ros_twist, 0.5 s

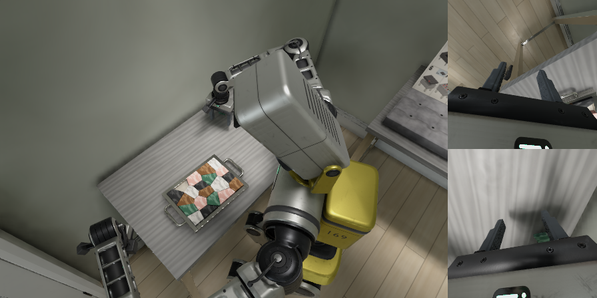R 403 -350 857, 0 1 -100, 100 -9 0, 68. L 460 279 882, -1 0 -100, 32 -95 0, 59. Base. Camera 113 392 1766, 20 -54 -82, -94 -35 0

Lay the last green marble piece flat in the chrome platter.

right_twist: {linear: {x: 0.043, y: -0.171, z: -0.015}, angular: {x: 0.00, y: 0.00, z: -1.21}}
right_gripper: {position: 0.068}
left_twist: {linear: {x: 0.000, y: 0.000, z: 0.000}, angular: {x: 0.00, y: 0.00, z: 0.00}}
left_gripper: {position: 0.059}
cmd_vel: {linear: {x: 0.000, y: 0.000}, angular: {z: 0.000}}
